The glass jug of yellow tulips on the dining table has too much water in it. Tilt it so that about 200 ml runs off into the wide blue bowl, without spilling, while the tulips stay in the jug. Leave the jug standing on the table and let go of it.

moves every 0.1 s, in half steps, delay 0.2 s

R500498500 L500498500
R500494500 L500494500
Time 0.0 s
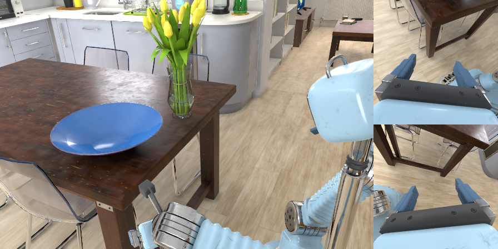C528 R613633506439563548525457587094e613620410 L477633381469568567591501542094e566621319

R500482500e500484500 L500482500e500484500
R500466500e500466500 L500464500e500466500
R502450500e500452500 L500448500e500452500
R502440500e501450504 L502440500e498450502
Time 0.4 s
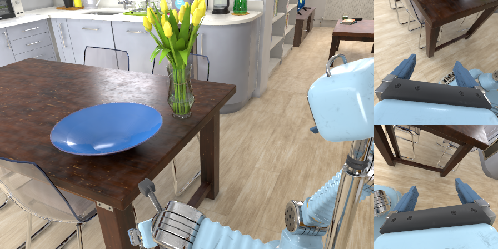C528 R613630506439563548525457587094e613618410 L477630381469568567591501542094e566618319

R500440502e501450504 L502440502e498450502
R500446502e500452502 L500446502e498452502
R500454502e500454500 L500452502e500454500
R500454500e500454500 L500452500e500454500
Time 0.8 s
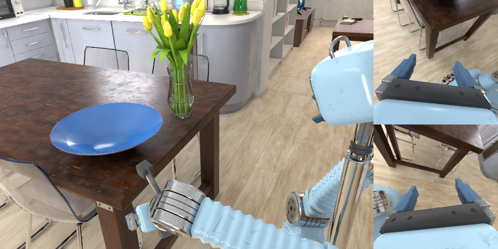C528 R613619506439563548525457587094e613608411 L477619381469568567591501542094e566609319

R500454500e500454498 L500454500e500454500
R500452500e500454500 L500454500e500454500
R500460500e500456498 L500460500e502456498
R500474500e499464496 L500472500e505464497
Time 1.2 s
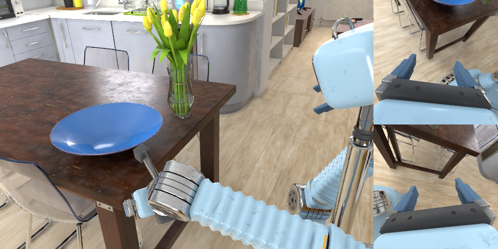C528 R613610506439563548525457587094e613599411 L477611381469568567591501542094e566600319

hold
hold
hold
hold
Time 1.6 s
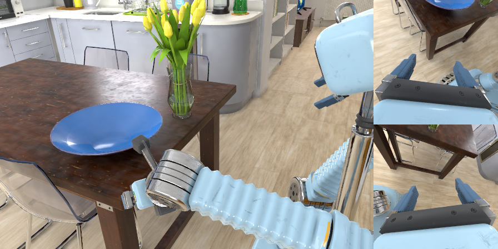C528 R613608505439563548525457587094e613595410 L477608380469567567591501542094e566595319

hold
hold
Re528512491
Re558524485
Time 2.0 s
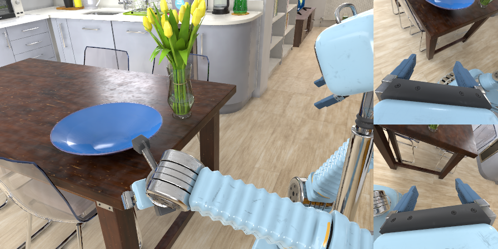C528 R613607505439563548525457587094e613595410 L477608380469567567591501542094e566595319

Re577534482
Re578536487
Re579538493
Re578540499
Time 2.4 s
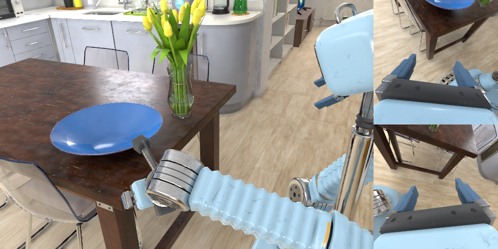C528 R613607505439563548525457587094e625600407 L477607380469568567591501542094e566595319

Re573540504
R493496503500500502500e552528506
R485498505499502504500e524514503
R468500510500502508500
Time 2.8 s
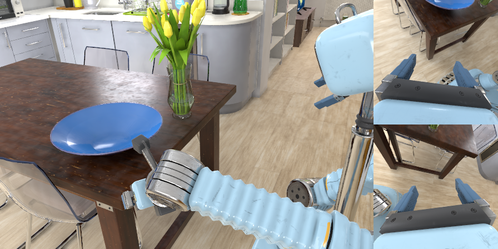C528 R612607506439563548525457587094e638607408 L477607380469568567591501542094e566595319

R450500515501504515500
R429498521500506520500
R413500526499508524500
R398502531501508529500
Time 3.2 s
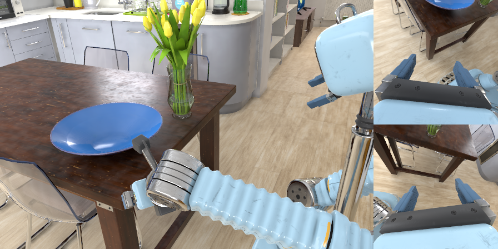C528 R604608508435557550531460586094e638607407 L477607380469567567591501542094e566595319

R387502535500508533500
R383502536499510535500
R381500534499510535500
R381500534501510535500
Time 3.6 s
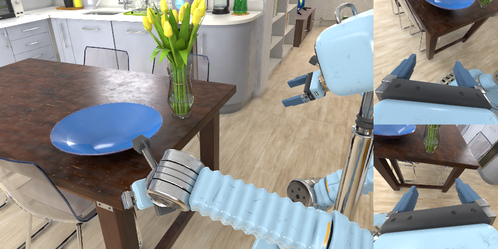C528 R583608515428544553543468584094e636605408 L477607381469568567591501542094e566595319

R383500534501510535500
R383502536501510535500
R383500538501510537500
R385500539499508535500
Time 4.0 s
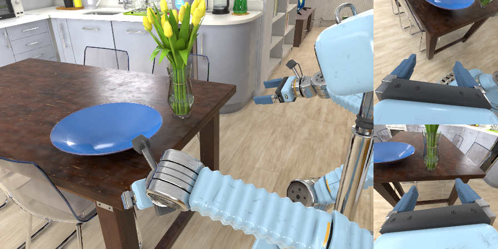C528 R560609522424527558554478581094e637602415 L477607380469567567591501542094e566595319

R386502539499508535500
R388502541500510531500e547504699
R388504543501510529500e511504708
R389498546501508525500
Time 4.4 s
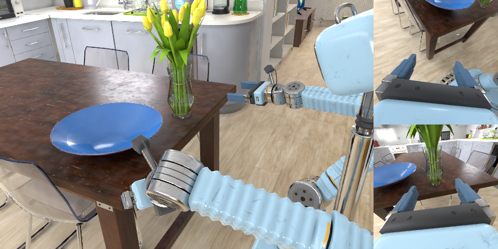C528 R538610530423511563562492578094e646601443 L477607381469567567591501542094e566595319

R397498547502504521500
R415496549502504513500 L500498500
R432496548
R447496543
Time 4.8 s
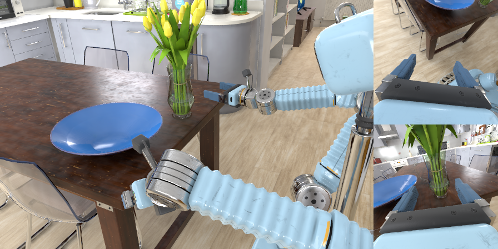C528 R519610539425501566566500575094e637598471 L477607381469567567591501542094e566595319

R458498537
R471498525
R480496517
R492496509
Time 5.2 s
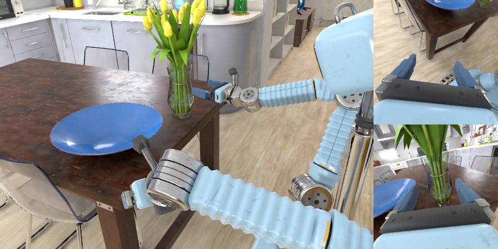C528 R510610546425500566566500575094e626595476 L476608381469568567591501542094e566595319

hold
hold
hold
hold
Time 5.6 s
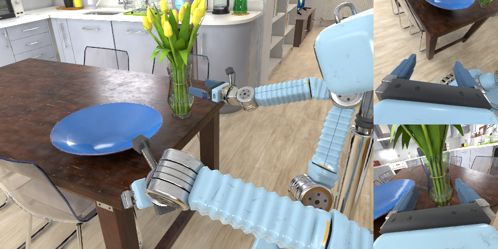C528 R509610547425500566566500575094e624595477 L476608381469568567591501542094e566595319

hold
R502494498
hold
hold
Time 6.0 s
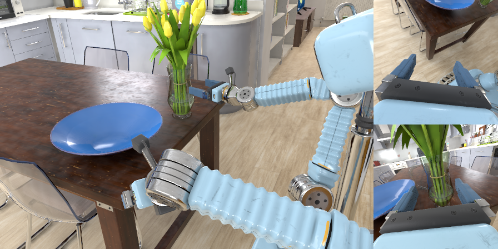C528 R509610547425500566566500575094e625595477 L476608381469568567591501542094e566595319

hold
R497496506
R490496510
R479498522
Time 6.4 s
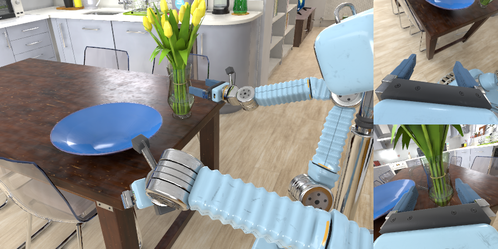C528 R509609548425500566566500575094e624595477 L476607381469568567591501542094e566595319

R472498531
R463498542
R459498545
R459498543
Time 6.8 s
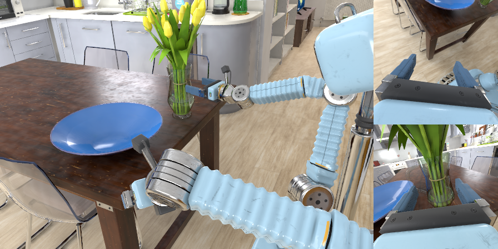C528 R503609553425500566566500575094e617593479 L476607381469568567591501542094e566595319

R465496536
R470496527
R478496520500498500500
R485498515
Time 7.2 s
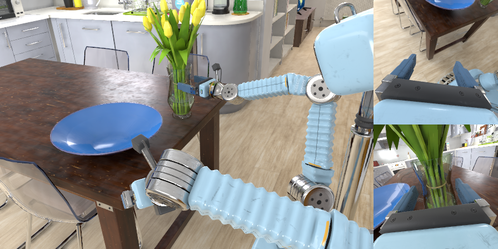C528 R496609561425500566566500575094e605591479 L476608381469568567591501542094e566595319

R492496511
hold
R500496500
hold
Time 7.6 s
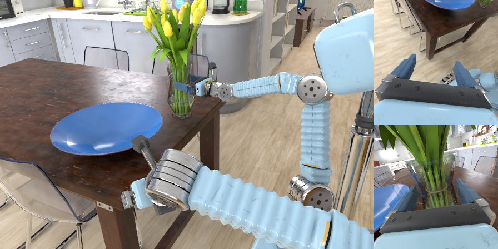C528 R493610563424500565565500576094e600590479 L476608381469568567591501542094e566595319

hold
hold
hold
R498496502
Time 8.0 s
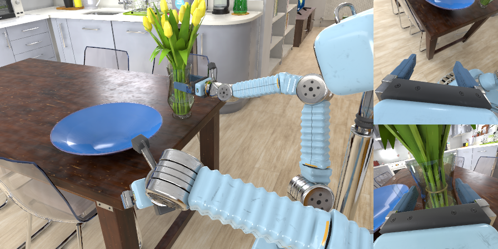C528 R493610563424500565565500576094e600590479 L476608381469568567591501542094e566595319

R495496505502502500500
R493496507
R493496507
R493496507
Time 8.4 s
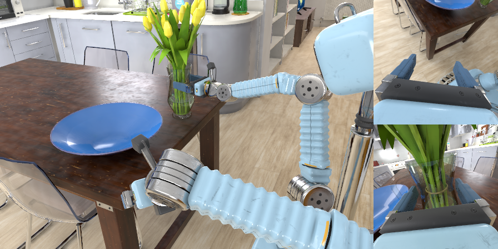C528 R492610564425500566566499575094e598590479 L476608381469568567591501542094e566595319

R493496507
R495496505
R495496505
R495496505
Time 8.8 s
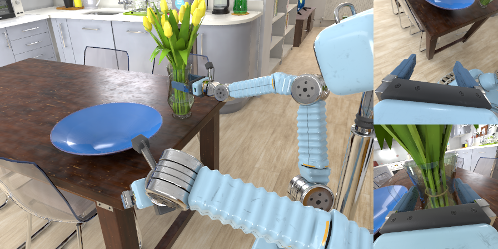C528 R490609566425500566566499575094e596590479 L476608381469568567591501542094e566595319

R495496505
R495496503
R495496503
R495498505
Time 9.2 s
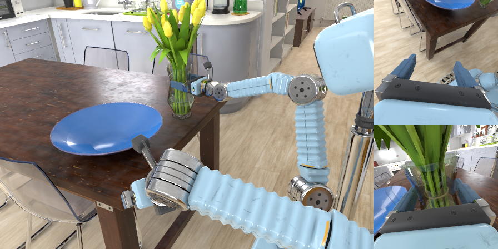C528 R489609567425500566566499575094e594590479 L476608381469568567591501542094e566595319

R495498505
R495496503
hold
hold
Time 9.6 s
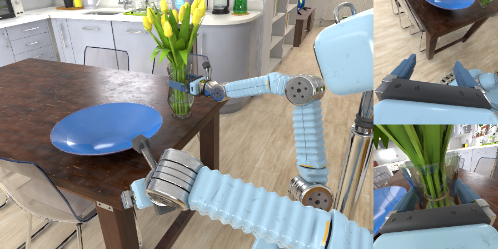C528 R488609568425500566566499575094e592591479 L476608381469568567591501542094e566595319

R502498500
hold
hold
R502496498500500502460
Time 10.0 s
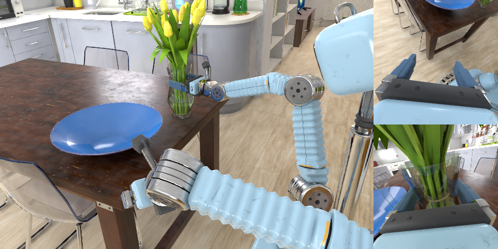C528 R488609568425500566566499575094e591591479 L476608381469568567591501542094e566595319

R502496498500500502460
R500496498500500500490
R500496498500500500490
R502496498500500500490
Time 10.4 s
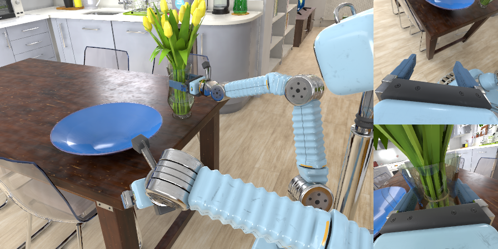C528 R488609568425500566566500575091e591591479 L476608381469568567591501542094e566595319

R502490498
R502484498
R502468498
R502450498
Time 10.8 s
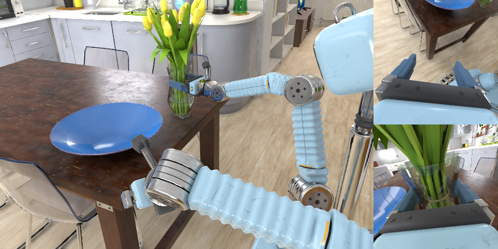C528 R488609568425500566566500575091e592591479 L476608381469568567591501542094e566595319

R503424496
R501408494
R499396494
R494390489501500506500
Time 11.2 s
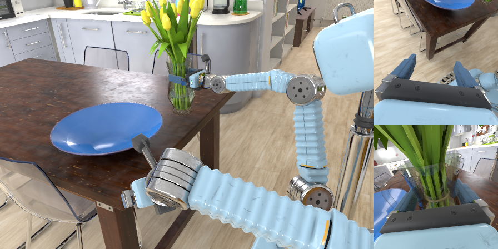C528 R488600568425502566566499575091e593590478 L476607381469568567591501542094e566595319

R477390469496496509500
R460396445494492511500
R442418422491488515500
R430448407487486516500
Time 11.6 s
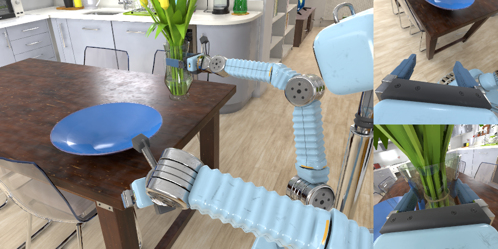C528 R484581564423503564564504577091e588589473 L476607381469568567591501542094e566595319

R425476402485486515500
R424486400483484513500
R424490400483484515500e464500466
R423492402481484515500e463502470
